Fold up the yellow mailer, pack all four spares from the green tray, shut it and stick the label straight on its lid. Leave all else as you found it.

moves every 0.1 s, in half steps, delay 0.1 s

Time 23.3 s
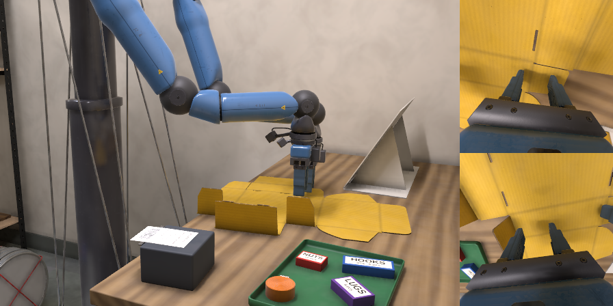C513 R547597552499600500527501596050e468528548 L561605602498600494527507596050e488538635

R498546499 L511498543
R499518502 L505500519
R502504501 L502500505500500500500
R500502500
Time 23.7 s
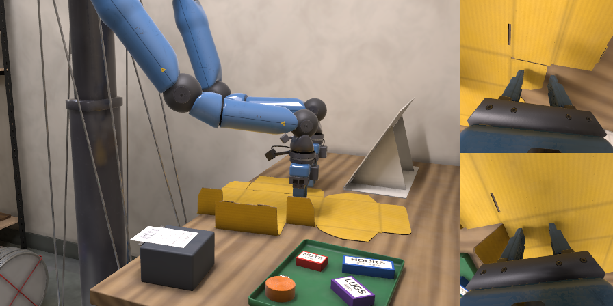C513 R547606552500600500527500596050e470527548 L563605609498600492527509596050e488538636

hold
hold
R500512500 L498510499
R500526500 L498518499
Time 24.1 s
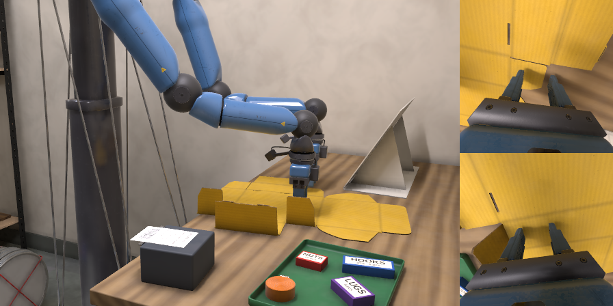C513 R547606552500600500527500596050e470527548 L563605609498600492527509596050e488538636

R502532501 L501520498
R501530498 L500520496
R499530497 L499514491
L501506486
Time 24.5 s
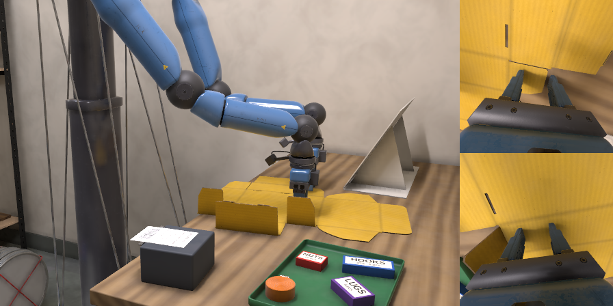C513 R547609552500600500527500596050e473525548 L562609609498600492527509596050e489538636

L503506482
L502504484
R498530499 L504498484
L503492486
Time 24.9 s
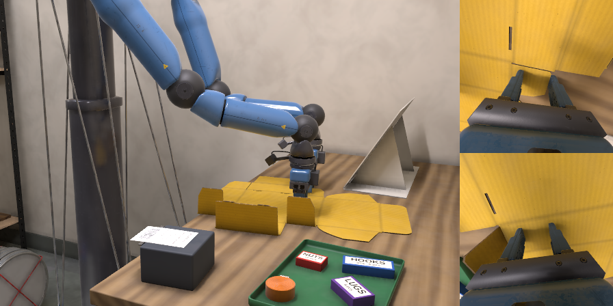C513 R547609552500600500527500596050e472525548 L562609607498600493527507596052e489538635

L504486484
L504486484
L502484484
L503484482
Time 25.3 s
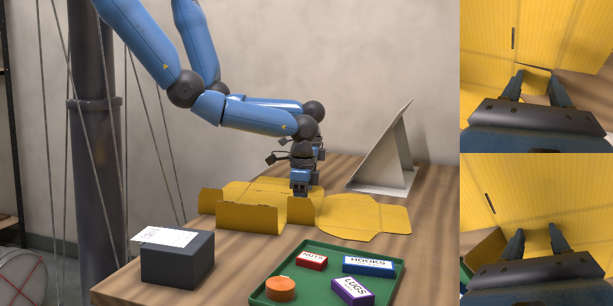C513 R547609552500600500527500596050e473525548 L562605607498600493527507596052e488538635

L501484481
L502484479
L501484477
L499484474
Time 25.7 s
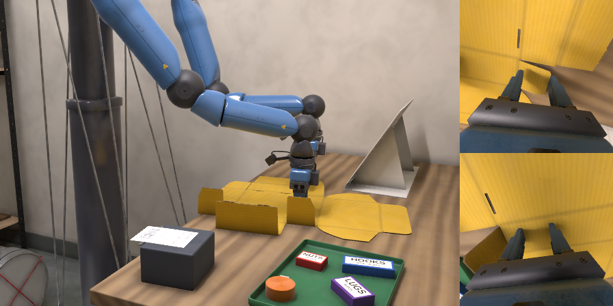C513 R547609552500600500527500596050e473525548 L561601605498600494527507596052e488538635

L500484468
L498482463
L495484457493500502500
L495490453490502503500
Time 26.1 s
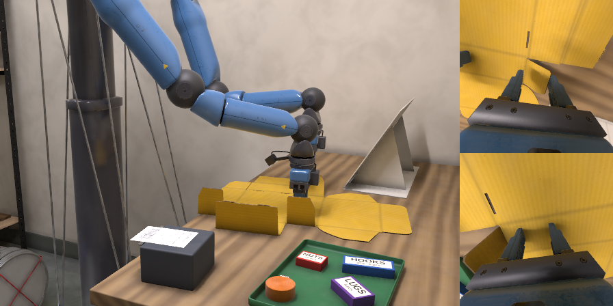C513 R547609552500600500527500596050e473525548 L560594601499600494526506596052e488538634

L494496450485502505500
L493502448483500506500
L493508446481500505500
L493516448478502506500
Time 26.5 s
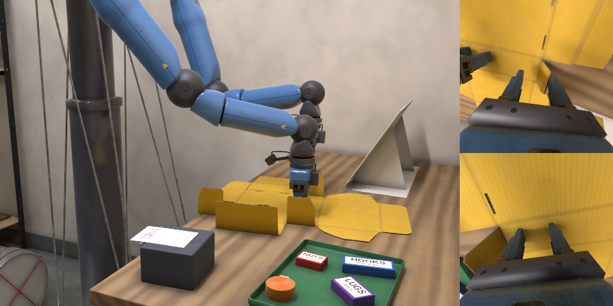C513 R547609552501600500527500596050e473525548 L557589592497599487526514596050e488538632

L494526450477502508500
L495534453476500508500
L496544460476500506500
L498546467476500508500
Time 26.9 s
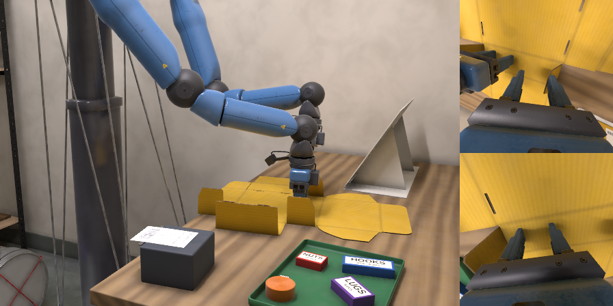C513 R547609552500600500527500596050e473525548 L554592582492596472526529592050e488538632

L500534472476500506500
L500534478479500505500
L502536484483500506500
L504530491488500504500
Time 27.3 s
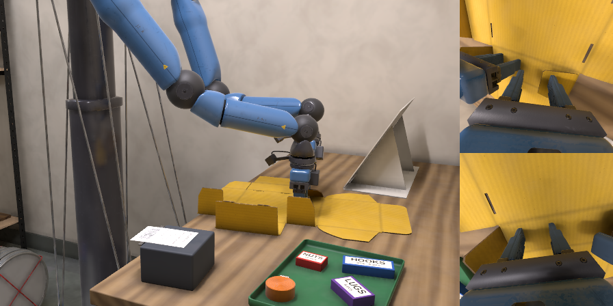C513 R547609552500600500527500596050e473525548 L553600576488589457524545586050e489538633

L509494506505500498500
L512462520524500494500
L513462527526500493500
L514478529521500495500
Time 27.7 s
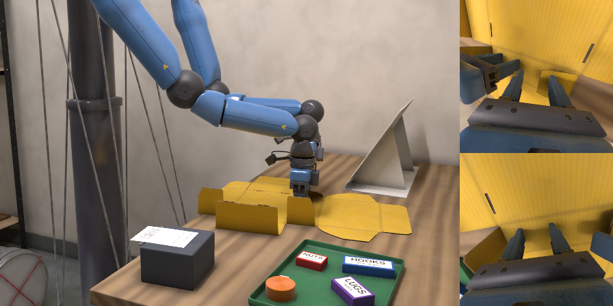C513 R547609552500600500527500596050e472525548 L554598578490592461525540588050e488538633

L515488532520500497500
R498528499 L517488533519500497500
R498518499 L518478537517500496500
R498508499 L516468541517500496500
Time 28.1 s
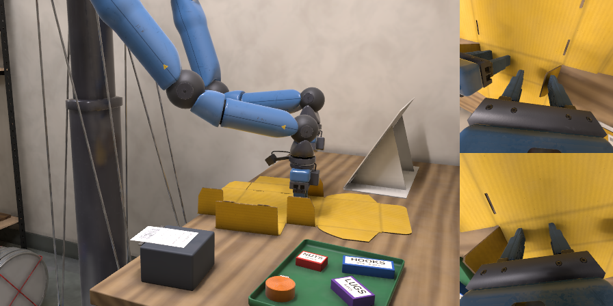C513 R547609552500600500527500596050e472526548 L556592586494597477526524593050e488538633

R498496499 L515464543517500496500
R496486500500498500540 L510466545514500497500
R480484513500488500540 L493492555509500499500
R463492528500478500540 L475524570504500500500
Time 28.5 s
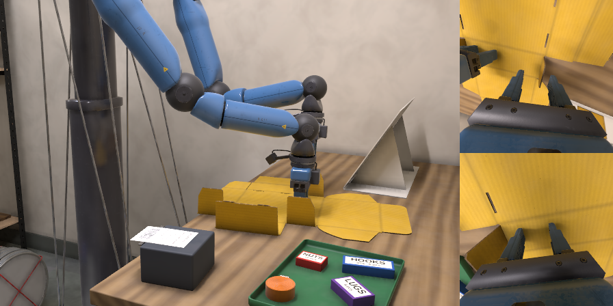C513 R547607552500600500525500597050e468528548 L559585596497599488527513596050e487539634

R456496534498474499538 L465538577
R456498534498474499500 L467538577503500499500
R456500534500474500500 L470538576
R457500533502472501500 L469540574
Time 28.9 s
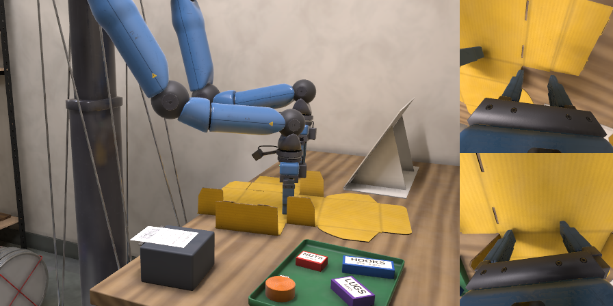C513 R537606560500600499506501600094e458534551 L552593613497599489527511596050e476541641

R460500531502472501500 L469540574503500499500
R459500533500474500500 L468538576
R460500531500476500500 L469536574503500499500
R461500528500476500500 L472532564
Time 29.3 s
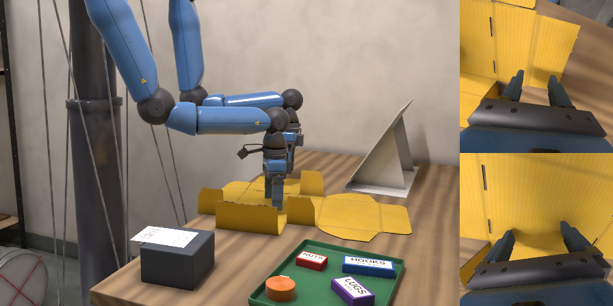C513 R529606566500600500487500599094e451536551 L546600628497599490527510596050e468542643

R476500518500484500500 L484520541
R491500507 L495508517
L499504504
R500502500 L500502500502500501500
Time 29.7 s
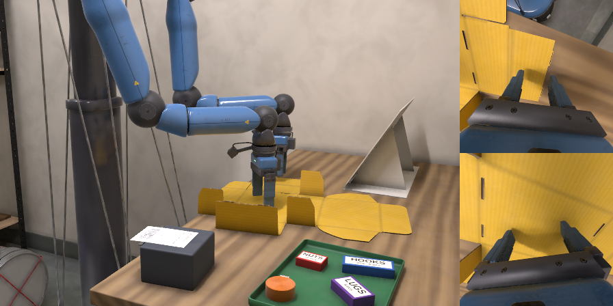C513 R523606571501600500476501597094e446538552 L542605638498600491527509596050e464542644

hold
hold
R500512500 L500508500
R502526501 L501518498
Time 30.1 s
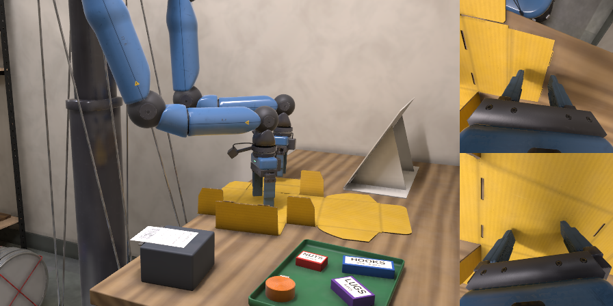C513 R523606571500600500476500597094e446538552 L542605638498600492527509596050e464542644

R502532501 L501522496
R502530501 L501518496
R501530498 L500512494
L503506488
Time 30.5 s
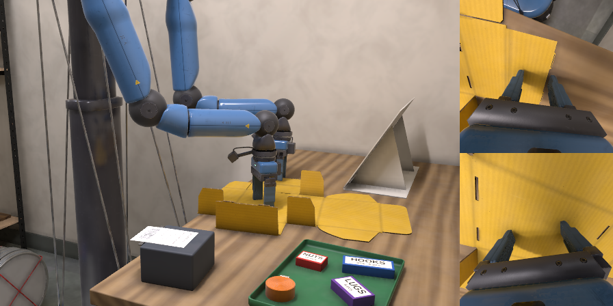C513 R524609571501600500476500597093e448537552 L542609637498600492527509596050e464542644

L500506483
L501504481
R500530500 L501498486
L501492486
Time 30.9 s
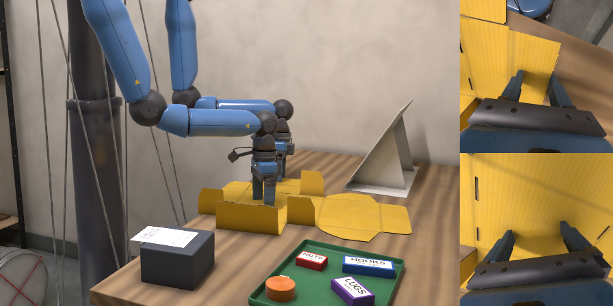C513 R524609571500600500476500597093e448538552 L541609636498600493527507596052e464542644

L501488486
L501486486
L500484483
L500484483
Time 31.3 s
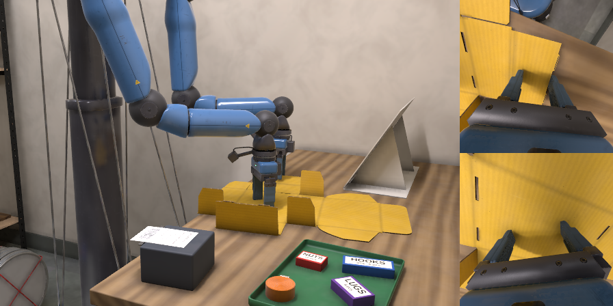C513 R524609571500600500476500597093e448538552 L541606635498600494527507596052e463542644

R500530500500500500500 L501484481
L500484478
L499482476
L498482473
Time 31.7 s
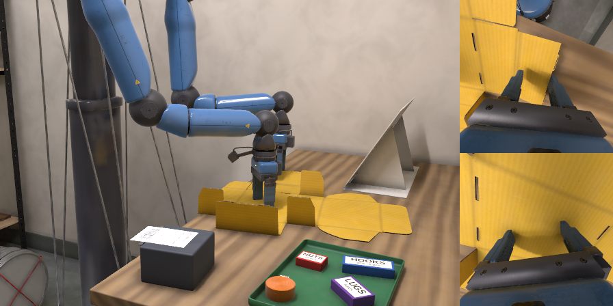C513 R524609571500600500476500597093e448538552 L541601634499600494527506596052e463542644

L497482469
L496482462
L493486457492502503500
L493490452490502503500
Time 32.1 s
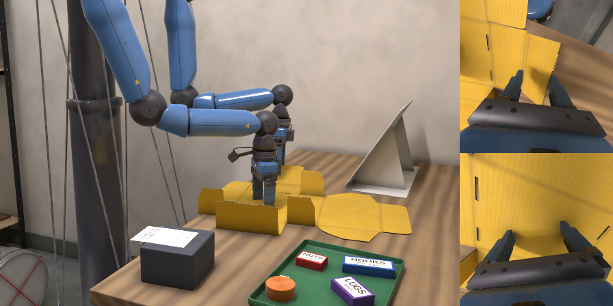C513 R524609571500600500476500597093e448537552 L540595630499600494527506596052e463542644

L490496449488502504500
L491502447485502505500
L491510447485502505500
L491518447485502505500
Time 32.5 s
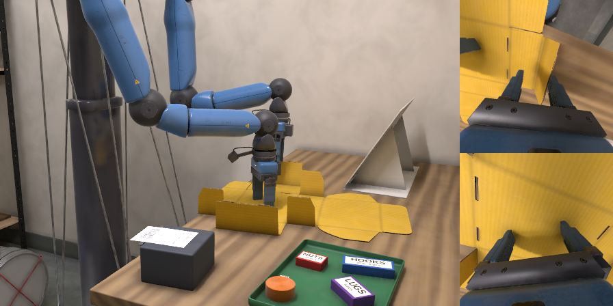C513 R524609571500600500476500597093e448537552 L537590621498599490527510596051e462542644

L492528450487502506500
L492538454488502504500
L494546461488500504500
L497554469488500504500
